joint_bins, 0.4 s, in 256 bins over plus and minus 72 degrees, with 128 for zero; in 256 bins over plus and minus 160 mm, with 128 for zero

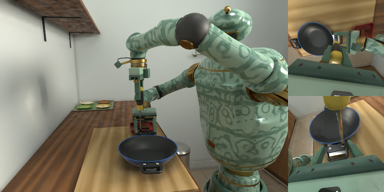R joints 59 54 -61 125 -108 52 -38, 442 -67 71, 14 81 -57, 99 -17 -1, 71. L joints 135 -1 -103 80 -86 100 16, 467 -66 233, -2 -2 -100, -47 -88 3, 29. Torso joints 223. Base. Camera 621 698 384, -22 -96 -19, -97 22 -1

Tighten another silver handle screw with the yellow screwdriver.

128 128 128 128 128 128 128 142 127 128 129 128 126 129 41 45 128 128 128 128
